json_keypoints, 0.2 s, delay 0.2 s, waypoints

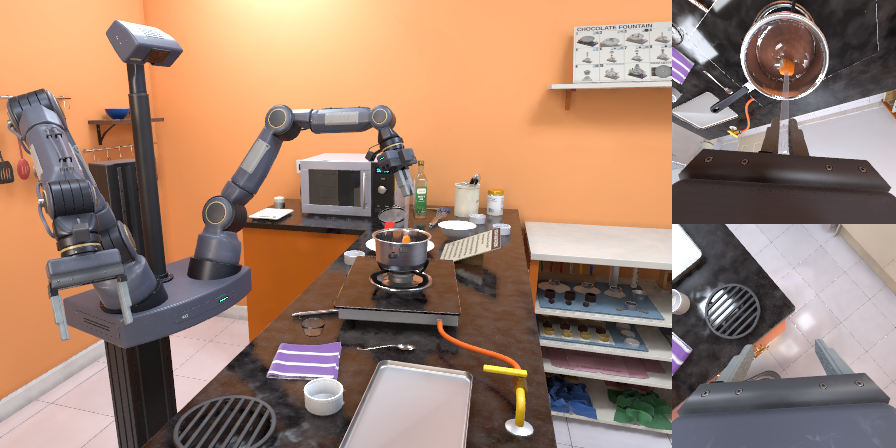R 408 -444 1071, 40 -15 -91, -34 -94 0, 88. L 592 397 1184, 43 -12 -90, 27 96 0, 12. Base. Camera 1171 -870 1430, -53 81 -24, 84 54 -1
{"right": {"points": [360.1, -426.6, 1180.0, 426.3, -393.7, 1071.1, 389.4, -495.3, 1071.6]}, "left": {"points": [540.1, 411.0, 1291.7, 596.0, 412.1, 1184.3, 587.3, 381.5, 1184.2]}, "base": [0.0, 0.0, 0.000]}

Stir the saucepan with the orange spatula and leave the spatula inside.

{"right": {"points": [360.8, -426.9, 1179.4, 426.9, -394.0, 1070.5, 390.0, -495.6, 1071.0]}, "left": {"points": [569.9, 381.8, 1291.2, 623.1, 377.4, 1183.3, 617.6, 358.2, 1183.2]}, "base": [0.5, 0.1, 0.000]}
